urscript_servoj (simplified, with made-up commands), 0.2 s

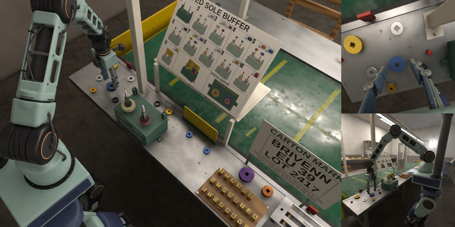R joints -34 52 3 95 -5 34 39, 452 313 54, 0 0 -100, 1 -100 0, 63. Torso joints 398. Base. Camera 36 -508 1060, 40 41 -82, 72 -70 0
servoj([-0.5946, 0.9043, 0.0580, 1.6526, -0.0799, 0.5883, 0.6847])
rq_move(139)
set_torso([0.398])
set_base([0.000, 0.000, 0.0000])

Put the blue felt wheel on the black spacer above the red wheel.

servoj([-0.5975, 0.9361, 0.0564, 1.6447, -0.0799, 0.5562, 0.6858])
